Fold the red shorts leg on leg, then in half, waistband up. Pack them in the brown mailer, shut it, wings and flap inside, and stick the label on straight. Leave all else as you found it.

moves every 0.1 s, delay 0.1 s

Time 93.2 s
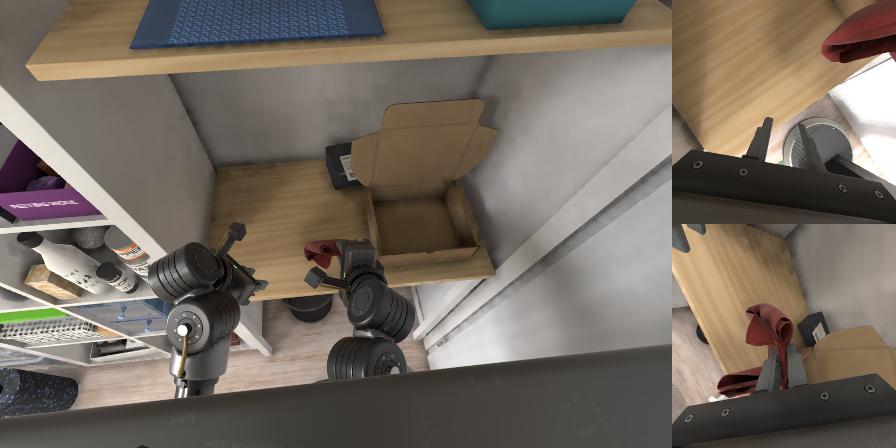C558 R502643328476558578506421561010e551642236 L458660318528591531575500434031e445642229 E494557

R499494498e499495512 L500495499e502494512
R499487498e500487512 L500487498e502486511
R499479498e498480511 L500480498e501480511
R500474498e493478510 L500475498e500478513
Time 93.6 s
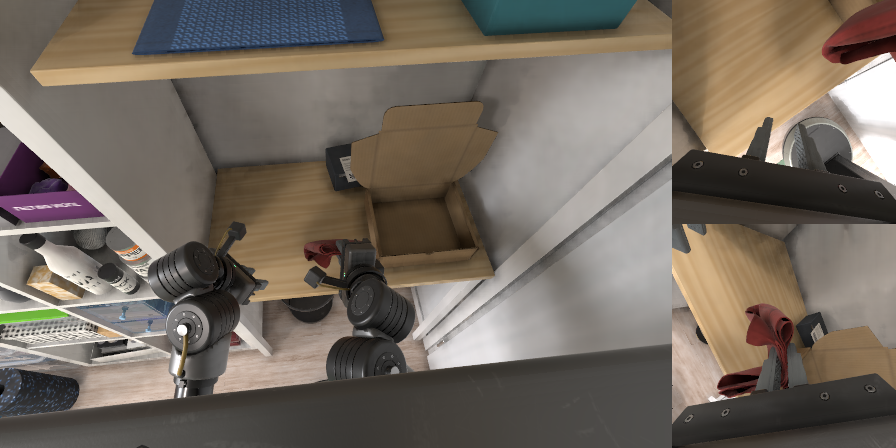C558 R502643328476558578506421561010e551642236 L458659318528591532575500434031e444642229 E494557

R500474498e492478511 L499475499e500479514
R499478498e496479512 L499478499e502479513
R499480498e499480512 L500481499e503479512
R499480498e500480512 L500481499e504479511
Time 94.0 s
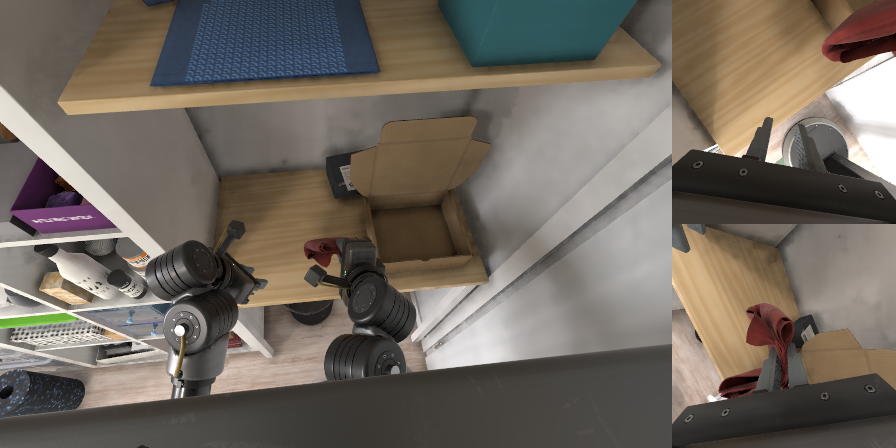C558 R502641328476558578506421561010e549641235 L458658318528591532575500434031e443642229 E494557

R499484498e506481513 L500484498e506479510
R499491498e510486514 L500491498e508483509
hold
hold
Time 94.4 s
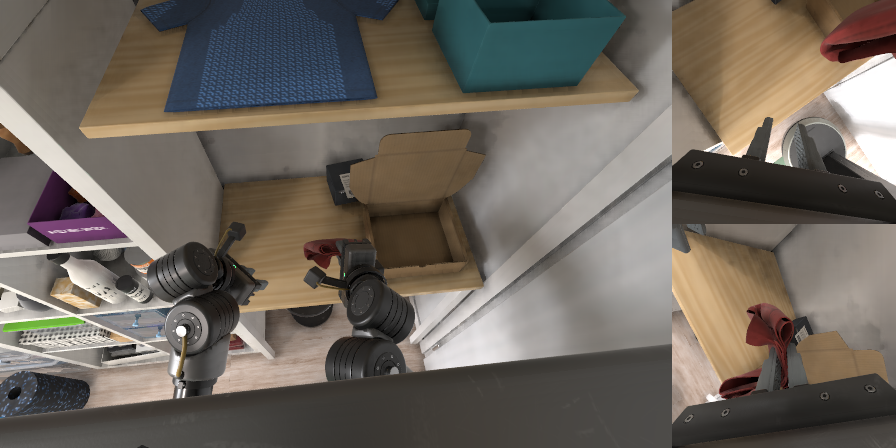C558 R502643328476558578506421561010e551642235 L458660318528591531575500434031e444642229 E494557

hold
hold
hold
hold
